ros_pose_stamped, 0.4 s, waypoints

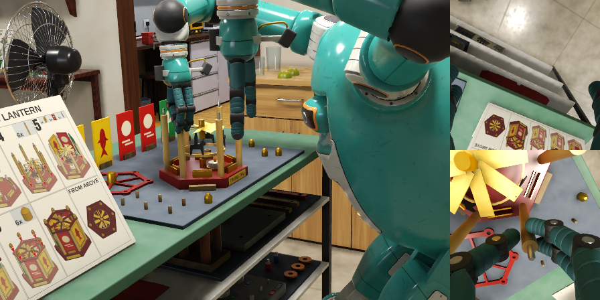R 449 -73 154, -3 6 -100, -41 91 7, 9, tips 0 -14 145, 12 9 146, -12 16 147. L 327 354 254, 0 1 -100, 11 99 1, 126, tips 0 75 145, 12 -74 147, -12 -74 147. Base. Camera 355 1257 445, 0 -97 -26, -100 1 -4
right_pose: {position: {x: 0.4487, y: -0.0731, z: 0.1542}, orientation: {x: 0.212, y: -0.977, z: -0.033, w: 0.010}}
right_gripper: {position: 0.0089}
right_thumb: {thumb_x: 0.0000, thumb_y: -0.0135, thumb_z: 0.1450}
right_index: {index_x: 0.0115, index_y: 0.0085, index_z: 0.1461}
right_middle: {middle_x: -0.0115, middle_y: 0.0164, middle_z: 0.1466}
left_pose: {position: {x: 0.3273, y: 0.3542, z: 0.2538}, orientation: {x: 0.053, y: 0.999, z: 0.003, w: 0.000}}
left_gripper: {position: 0.1261}
left_thumb: {thumb_x: 0.0000, thumb_y: 0.0751, thumb_z: 0.1454}
left_index: {index_x: 0.0115, index_y: -0.0740, index_z: 0.1466}
left_middle: {middle_x: -0.0115, middle_y: -0.0740, middle_z: 0.1466}
base: {forward: 0.0000, left: 0.0000, turn_left: 0.000}

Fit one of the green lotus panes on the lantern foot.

right_pose: {position: {x: 0.4496, y: -0.0822, z: 0.2074}, orientation: {x: 0.225, y: -0.974, z: -0.032, w: 0.010}}
right_gripper: {position: 0.0297}
right_thumb: {thumb_x: 0.0000, thumb_y: -0.0239, thumb_z: 0.1450}
right_index: {index_x: 0.0115, index_y: 0.0226, index_z: 0.1469}
right_middle: {middle_x: -0.0115, middle_y: 0.0232, middle_z: 0.1467}
left_pose: {position: {x: 0.3272, y: 0.3542, z: 0.2539}, orientation: {x: 0.053, y: 0.999, z: 0.003, w: 0.000}}
base: {forward: -0.0002, left: 0.0000, turn_left: 0.000}
